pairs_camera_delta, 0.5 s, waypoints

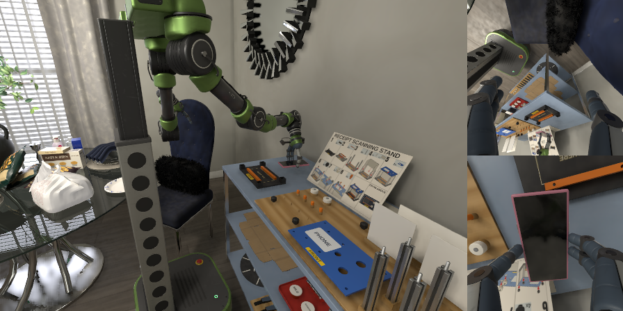R 331 34 1249, 1 93 36, -18 -35 92, 69, tips 0 -43 145, 12 43 147, -12 43 147. L -345 -216 1566, 29 95 15, 56 -29 78, 126, tips 0 75 145, 12 -74 147, -12 -74 147. Base. Camera 582, -2 -94 -34

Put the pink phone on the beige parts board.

R: position x=+13 y=-2 z=+10 rotation rx=+7.4 ry=+41.1 rz=+11.6 grip=-15 thumb thumb_x=+0 thumb_y=+12 thumb_z=-1 index index_x=+0 index_y=-9 index_z=+0 middle middle_x=+0 middle_y=-9 middle_z=+0 | L: position x=+0 y=+0 z=+0 | base forward=+0 left=+0 turn_left=+0.0
